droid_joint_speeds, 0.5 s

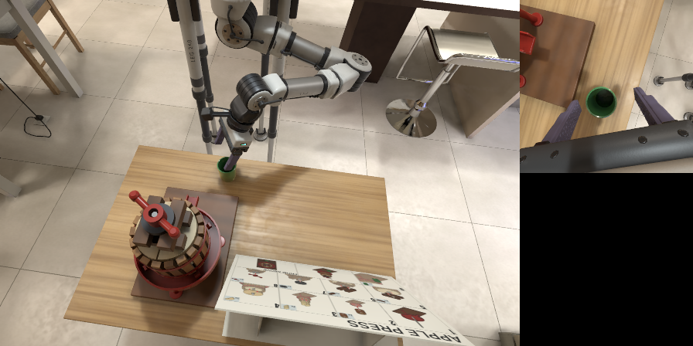R joints -75 76 83 145 90 83 7, 547 -64 848, 10 -38 -92, -97 -25 0, 83. Torso joints 564. Base. Camera 995 -36 1504, -49 9 -86, 11 99 4

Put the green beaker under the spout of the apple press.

[-0.10, -0.16, 0.32, -0.08, 0.31, -0.11, 0.19, 0.25, 0.000, 0.000, 0.000, 0.000]
